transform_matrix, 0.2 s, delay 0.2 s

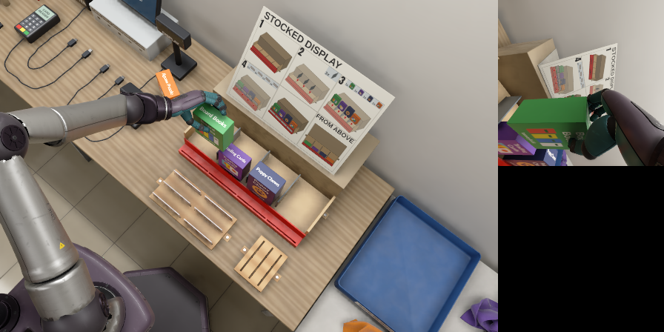R 605 124 326, 20 -71 -67, 97 4 25, 46, tips 14 16 124, 21 76 126, 4 79 125, -13 76 121, -28 74 109. Base. Camera 229 -214 1322, 31 17 -94, 61 -79 7
matrix: 0.156 0.967 0.200 0.605 0.699 0.035 -0.714 0.124 -0.698 0.251 -0.671 0.326; gripper: 0.046; thumb: 0.014 0.016 0.124; index: 0.021 0.076 0.126; middle: 0.004 0.079 0.125; ring: -0.013 0.076 0.121; little: -0.028 0.074 0.109
base: 0.000 0.000 0.000

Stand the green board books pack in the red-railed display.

matrix: 0.161 0.968 0.193 0.615 0.697 0.027 -0.717 0.174 -0.699 0.250 -0.670 0.306; gripper: 0.032; thumb: 0.014 0.034 0.121; index: 0.021 0.066 0.123; middle: 0.004 0.075 0.124; ring: -0.013 0.074 0.122
